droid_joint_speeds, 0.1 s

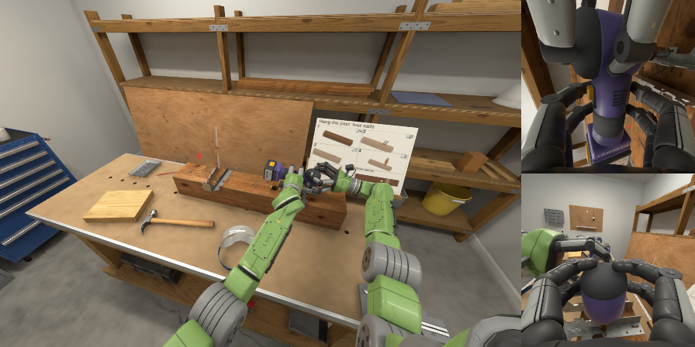R joints 29 24 52 15 131 -112 32, 670 -239 264, 46 89 7, 88 -46 11, 18, tips 19 -21 134, 18 13 127, -18 30 132, -18 -42 138. L joints -38 8 57 47 -14 -50 37, 689 -182 237, 91 -31 -29, -26 13 -96, 45, tips 19 36 146, 18 -25 146, -18 -26 146, -18 31 145. Torso joints 747. Base. Camera 112 -4 707, 79 -4 -62, -5 -100 0

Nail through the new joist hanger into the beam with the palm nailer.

[0.00, -0.02, -0.01, 0.01, 0.00, 0.00, -0.02, 0.98, 0.000, 0.000, 0.000, 0.000, 0.000, 0.000, 0.000, 0.000, 0.000, 0.000, 0.000, 0.000, 0.00, 0.00, -0.02, 0.00, -0.02, 0.03, 0.01, 0.76, 0.000, 0.000, 0.000, 0.000, 0.000, 0.000, 0.000, 0.000, 0.000, 0.000, 0.000, 0.000, -0.001, 0.000, 0.000, 0.00]
